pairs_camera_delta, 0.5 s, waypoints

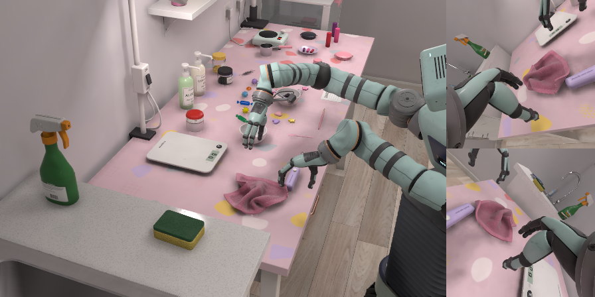R 94 -22 1505, -9 90 44, -47 35 -81, 63, tips 13 2 105, 18 77 106, 3 78 105. L 195 92 1339, -16 82 56, 99 14 7, 63, tips 13 -1 105, 18 -77 106, 3 -78 105. Camera 917, 1 -83 -56

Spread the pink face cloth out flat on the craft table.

R: position x=-12 y=+27 z=-13 rotation rx=+1.6 ry=-11.6 rz=-8.2 grip=-24 thumb thumb_x=+0 thumb_y=+15 thumb_z=-1 index index_x=+0 index_y=-12 index_z=-1 middle middle_x=+0 middle_y=-12 middle_z=-1 | L: position x=-8 y=-5 z=+29 rotation rx=+0.5 ry=-7.6 rz=-7.7 grip=-24 thumb thumb_x=+0 thumb_y=-15 thumb_z=-1 index index_x=+0 index_y=+12 index_z=-1 middle middle_x=+0 middle_y=+12 middle_z=-1
